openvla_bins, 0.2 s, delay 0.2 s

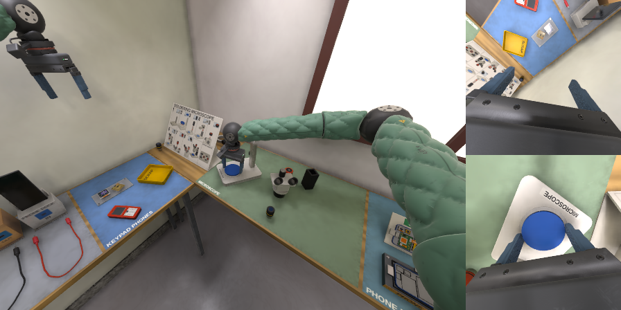R -2 68 799, 0 80 61, -90 -26 34, 84. L -570 -210 541, 0 80 61, -100 -1 1, 110. Base. Head 0 37. Camera 579, 0 -79 -61

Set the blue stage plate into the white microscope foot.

128 128 129 128 128 128 183 128 128 128 128 128 128 255 128 128 128 128 128
